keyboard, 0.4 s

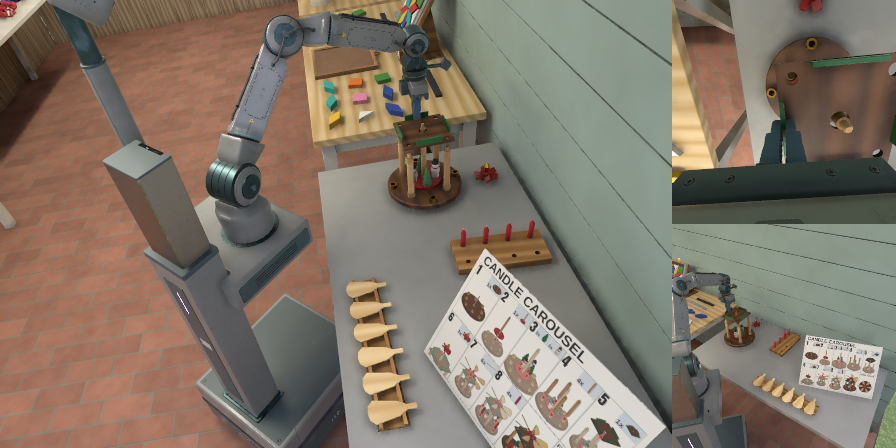R 129 796 1309, 0 100 0, 14 0 -99, 4. Base. Camera 1027, -10 67 73, 99 14 0

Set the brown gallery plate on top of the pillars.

> d1 f15 s1 x4
